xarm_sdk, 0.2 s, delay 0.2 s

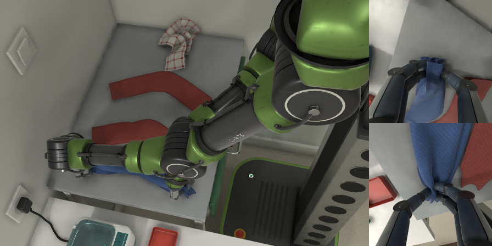R 336 204 160, 0 -2 -100, -23 -97 2, 2, tips 0 -6 147, 12 14 146, -12 12 147. L 646 201 158, -1 2 -100, 40 -92 -2, 13, tips 0 19 146, 12 -13 147, -12 -9 147. Base. Camera 139 614 1277, 19 -48 -85, -96 -26 -7
right.set_servo_cartesian([336.0, 203.8, 159.9, 178.6, -0.1, -13.5])
right.set_gripper_position(14)
right.move_thumb(0.0, -5.8, 146.6)
right.move_index(11.5, 14.3, 146.3)
right.move_middle(-11.5, 12.4, 147.0)
left.set_servo_cartesian([646.1, 200.9, 157.9, -178.7, -0.1, 23.7])
left.set_gripper_position(89)
left.move_thumb(0.0, 19.4, 146.1)
left.move_index(11.5, -12.5, 146.5)
left.move_middle(-11.5, -9.2, 146.9)
base.move(0.0, 0.0, 0.0)

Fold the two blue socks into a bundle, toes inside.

right.set_servo_cartesian([371.3, 191.0, 216.9, 183.1, 4.2, -20.2])
right.set_gripper_position(0)
right.move_thumb(0.0, 17.5, 132.7)
right.move_index(11.5, -0.5, 139.8)
right.move_middle(-11.5, -5.6, 138.8)
left.set_servo_cartesian([644.7, 201.9, 153.0, -178.5, 0.1, 23.7])
left.set_gripper_position(0)
left.move_thumb(0.0, 10.5, 145.4)
left.move_index(11.5, -4.6, 146.4)
left.move_middle(-11.5, -1.4, 146.7)
base.move(0.1, 0.0, 0.0)
